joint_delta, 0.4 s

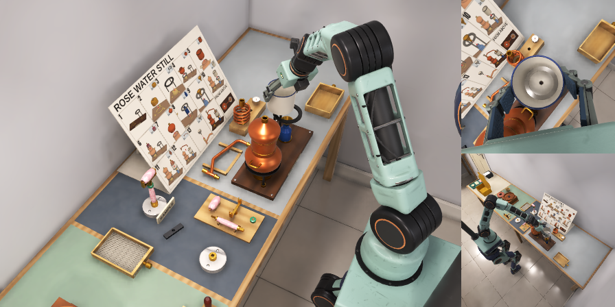R joints 22 29 -28 104 40 25 143, 482 -415 228, 38 -30 -87, -62 -78 0, 88. Torso joints 344. Base. Camera 81 645 1167, 33 -59 -74, -88 -47 -1

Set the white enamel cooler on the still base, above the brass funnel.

R533508512507522486474490 B500500500
